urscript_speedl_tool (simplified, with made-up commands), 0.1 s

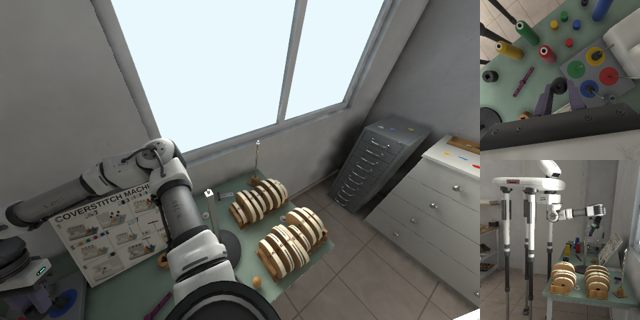R -495 523 66, 7 93 -36, -99 1 -17, 28. Base. Head -13 40. Camera 1486, 0 64 76, 100 0 0

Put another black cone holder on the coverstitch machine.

speedl(in_tool([0.055, 0.152, 0.097, 0.00, 0.00, 0.00]), a=5)
rq_move(205)
set_base([0.000, 0.000, 0.00])
set_head([0.00, 0.00])
